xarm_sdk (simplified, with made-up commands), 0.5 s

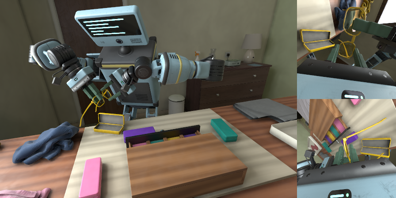R 518 -4 1047, -1 55 -84, -9 -83 -55, 18. L 448 6 1042, -1 -83 -56, 1 -56 83, 45. Base. Camera 1032 321 1277, -90 -19 -39, -19 98 -5
right.set_servo_cartesian([517.6, -3.6, 1047.1, -146.9, 3.4, -4.1])
right.set_gripper_position(141)
left.set_servo_cartesian([447.7, 6.1, 1042.1, 123.9, 0.6, 0.0])
left.set_gripper_position(346)
base.move(0.0, 0.0, 0.0)

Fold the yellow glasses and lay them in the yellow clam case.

right.set_servo_cartesian([513.7, -23.5, 1066.4, -144.8, 2.7, -3.0])
left.set_servo_cartesian([447.6, 6.2, 1042.3, 123.9, 0.6, 0.0])
left.set_gripper_position(308)
base.move(0.1, 0.2, 0.0)
